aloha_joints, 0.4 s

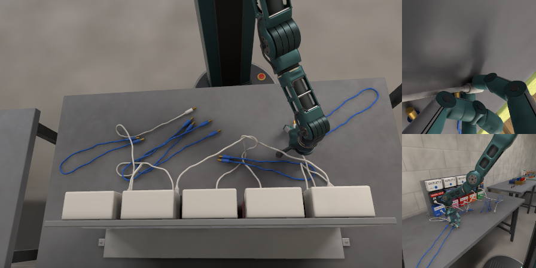R joints -9 31 37 -3 -61 -154, 443 88 771, -53 15 -84, -81 23 55, 22, tips 0 29 106, 12 7 152, -13 7 152. Torso joints 776. Base. Camera 717 -234 1799, -34 -1 -94, 28 95 -11
[-0.161, 0.538, 0.641, -0.057, -1.072, -2.681, 0.15, 0.000, 0.029, 0.106, 0.012, 0.007, 0.152, -0.013, 0.007, 0.152, 0.776, 0.000, 0.000, 0.000]

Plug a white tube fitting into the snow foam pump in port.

[-0.162, 0.483, 0.827, -0.054, -1.202, -2.688, 0.05, 0.000, 0.029, 0.106, 0.001, 0.001, 0.146, 0.000, 0.001, 0.145, 0.776, 0.000, 0.000, 0.000]
